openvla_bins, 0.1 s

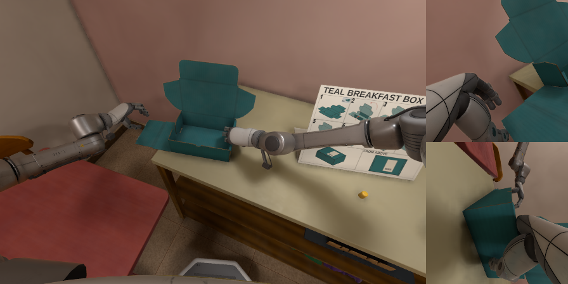R 85 -18 808, -6 -10 99, -98 -17 -8, 4, tips 17 42 132, 25 62 134, 7 63 134, -12 65 131. L -315 -96 854, 37 24 90, -40 91 -9, 46, tips 14 -20 134, 25 -82 135, 7 -82 135, -12 -82 132. Base. Head 4 52. Camera 662, 0 -61 -79

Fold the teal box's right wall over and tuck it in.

128 128 128 128 128 128 0 128 128 129 128 128 128 128 128 128 128 128 128 128 128 128 128 128 128 112 128 128 128 128 128 128 128 128 128 128 128 128 128 128 128 128 128
